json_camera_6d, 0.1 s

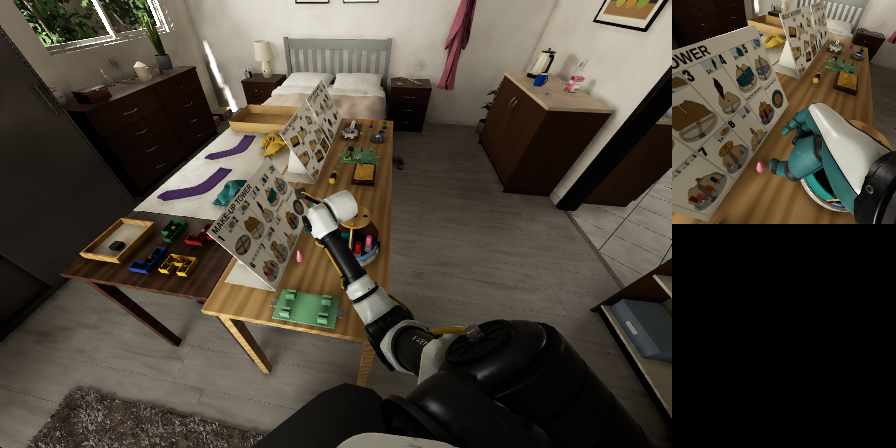R -93 -1 794, -48 61 63, 4 -70 71, 28, tips 15 17 124, 15 76 125, 6 44 74, -10 40 66, -21 39 59. Base. Head -34 43. Camera 744, -1 -71 -70
{"arm": {"position": [-0.093, -0.001, 0.794], "rotation": [-0.874, -0.367, -0.317, 0.036, -0.700, 0.713], "gripper": 0.028, "thumb": [0.015, 0.017, 0.124], "index": [0.015, 0.076, 0.125], "middle": [0.006, 0.044, 0.074], "ring": [-0.010, 0.040, 0.066], "little": [-0.021, 0.039, 0.059]}, "base": [0.000, 0.000, 0.000], "head": [-0.600, 0.749]}

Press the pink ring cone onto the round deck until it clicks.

{"arm": {"position": [-0.104, 0.041, 0.827], "rotation": [-0.871, -0.311, -0.379, -0.061, -0.698, 0.713], "gripper": 0.027, "thumb": [0.016, 0.018, 0.124], "index": [0.015, 0.076, 0.125], "middle": [0.006, 0.044, 0.074], "ring": [-0.010, 0.040, 0.066], "little": [-0.021, 0.040, 0.060]}, "base": [0.000, 0.000, 0.000], "head": [-0.600, 0.750]}
